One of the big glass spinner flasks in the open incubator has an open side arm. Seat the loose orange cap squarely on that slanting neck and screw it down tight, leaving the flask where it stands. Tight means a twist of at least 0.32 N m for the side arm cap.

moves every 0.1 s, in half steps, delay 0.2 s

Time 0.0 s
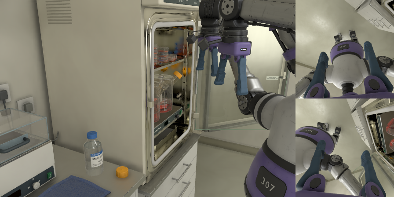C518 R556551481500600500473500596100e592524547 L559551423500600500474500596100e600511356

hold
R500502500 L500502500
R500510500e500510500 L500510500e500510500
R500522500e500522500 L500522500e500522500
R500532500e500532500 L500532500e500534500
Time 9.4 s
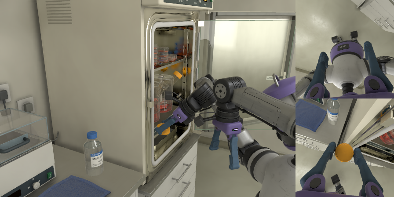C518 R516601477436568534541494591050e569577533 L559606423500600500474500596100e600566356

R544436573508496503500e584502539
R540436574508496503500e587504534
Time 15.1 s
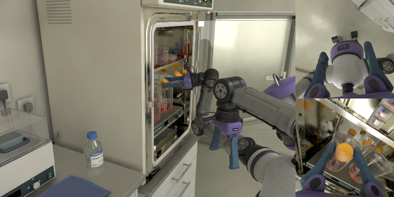C518 R522576550406516531528480594048e574640566 L559606423500600500474500596100e600566356

R496500501495508503500
R496502501486516508500
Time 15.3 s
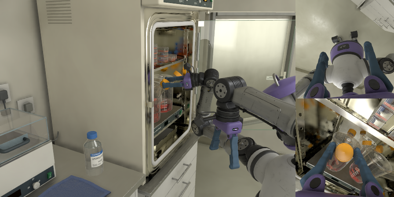C518 R522576550406516531528480594048e574640566 L559605423500600500474500596100e600566356

R497502504479526513500
R497504504475532514500
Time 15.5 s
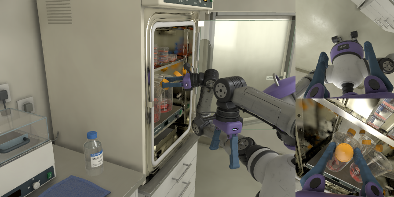C518 R522576550407515534532483593048e575640567 L559605423500600500474500596100e600566356

R497504504473536515500
R497504504471536515500
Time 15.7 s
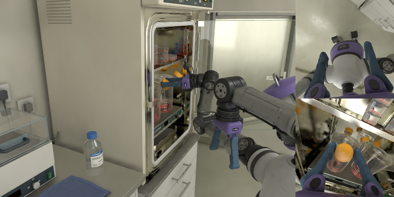C518 R522576550411514543542493590048e577638567 L559605423500600500474500596100e600566356

R498504502476530512500
R496504501482522509516
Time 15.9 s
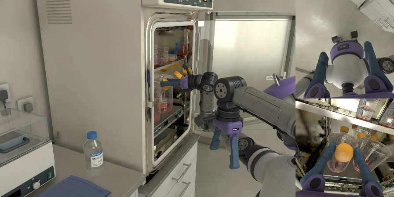C518 R522576551417513553554505584048e583633569 L560605423500600500474500596100e600566356

R496502499489512506500
hold
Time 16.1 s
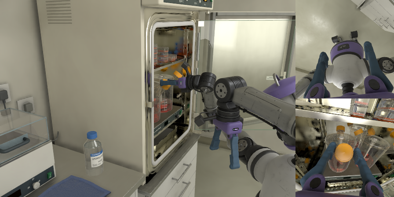C518 R522576551422514561563514577048e590624570 L560605423500600500474500596100e600566356

R498500502
R502500500500498498500
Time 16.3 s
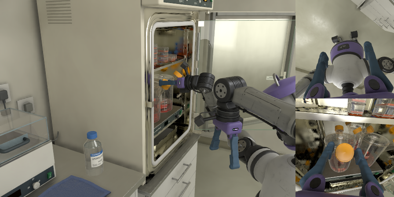C518 R521577551424515563565517574064e593620570 L559605423500600500474500596100e600566356

R500500500500488486500
R498502502501478474500
